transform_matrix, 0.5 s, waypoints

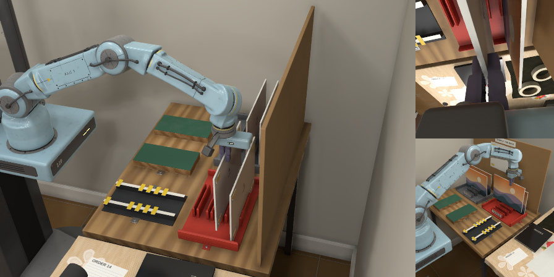R 743 -13 250, 1 1 -100, 100 1 1, 4. Base. Camera 1089 -1114 1181, -27 75 -60, 95 31 -4
matrix: -0.009 1.000 0.008 0.743 1.000 0.009 0.005 -0.013 0.005 0.008 -1.000 0.250; gripper: 0.004
base: 0.000 0.000 0.000

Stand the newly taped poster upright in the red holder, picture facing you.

matrix: -0.009 1.000 0.010 0.742 1.000 0.009 0.006 -0.012 0.006 0.010 -1.000 0.240; gripper: 0.000
